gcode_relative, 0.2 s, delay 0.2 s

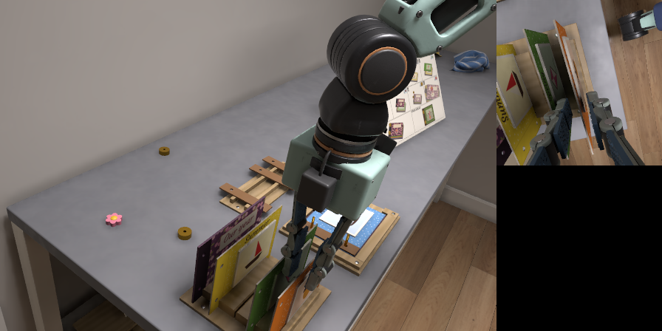R 364 210 127, 4 0 -100, -100 -1 -4, 22. Camera 223 599 519, 45 -72 -53, -80 -59 11

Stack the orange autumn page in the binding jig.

G91 G1 X0.1 Y0.4 Z-0.2 A0.0 B0.0 C0.0 S0.4
